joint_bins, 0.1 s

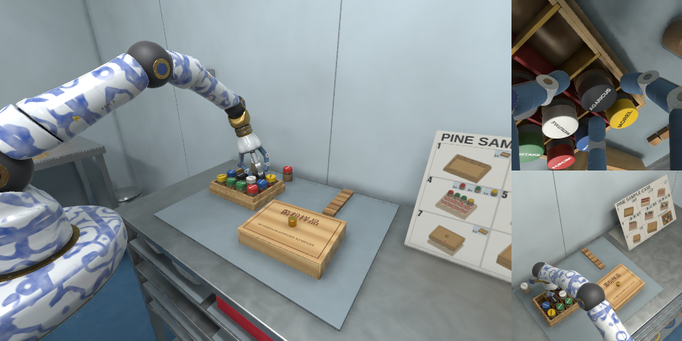R joints 5 58 14 63 -34 56 88, 693 -39 925, 13 -26 -96, 35 -89 29, 51, tips 0 -36 146, 28 16 147, -28 16 147. Torso joints 591. Base. Camera 73 -574 1282, 69 61 -39, 65 -76 -5

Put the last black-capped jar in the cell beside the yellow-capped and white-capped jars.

130 124 131 130 129 127 120 95 128 131 128 128 128 128 128 128 128 128 128 128 128
